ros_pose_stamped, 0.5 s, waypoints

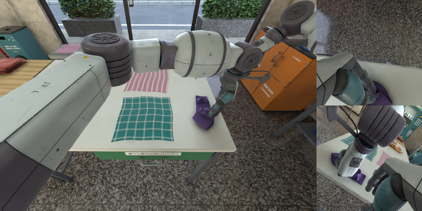R 742 -377 936, 0 1 -100, -3 100 1, 31, tips 21 32 153, 30 83 155, 6 84 154. L 590 -244 838, -47 57 -68, -43 52 73, 0, tips 21 -45 154, 31 -63 155, 6 -62 154. Base. Head 0 48. Camera 244 0 1277, 67 0 -74, 0 -100 0
right_pose: {position: {x: 0.7425, y: -0.3770, z: 0.9365}, orientation: {x: -0.016, y: 1.000, z: 0.003, w: 0.001}}
right_gripper: {position: 0.0309}
right_thumb: {thumb_x: 0.0211, thumb_y: 0.0322, thumb_z: 0.1530}
right_index: {index_x: 0.0296, index_y: 0.0832, index_z: 0.1546}
right_middle: {middle_x: 0.0055, middle_y: 0.0839, middle_z: 0.1544}
left_pose: {position: {x: 0.5897, y: -0.2443, z: 0.8382}, orientation: {x: 0.311, y: -0.862, z: -0.378, w: 0.135}}
left_gripper: {position: 0.0000}
left_thumb: {thumb_x: 0.0206, thumb_y: -0.0448, thumb_z: 0.1540}
left_index: {index_x: 0.0311, index_y: -0.0626, index_z: 0.1549}
left_middle: {middle_x: 0.0062, middle_y: -0.0624, middle_z: 0.1540}
base: {forward: 0.0000, left: 0.0000, turn_left: 0.000}
head: {pan: 0.003, tilt: 0.838}

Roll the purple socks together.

right_pose: {position: {x: 0.7425, y: -0.3773, z: 0.9364}, orientation: {x: -0.016, y: 1.000, z: 0.003, w: 0.001}}
right_thumb: {thumb_x: 0.0211, thumb_y: 0.0323, thumb_z: 0.1530}
right_index: {index_x: 0.0300, index_y: 0.0835, index_z: 0.1542}
right_middle: {middle_x: 0.0058, middle_y: 0.0843, middle_z: 0.1538}
left_pose: {position: {x: 0.5933, y: -0.2496, z: 0.8427}, orientation: {x: 0.311, y: -0.862, z: -0.378, w: 0.135}}
left_gripper: {position: 0.0233}
left_thumb: {thumb_x: 0.0214, thumb_y: -0.0354, thumb_z: 0.1530}
left_index: {index_x: 0.0294, index_y: -0.0811, index_z: 0.1539}
left_middle: {middle_x: 0.0056, middle_y: -0.0819, middle_z: 0.1545}
base: {forward: 0.0000, left: 0.0001, turn_left: 0.000}
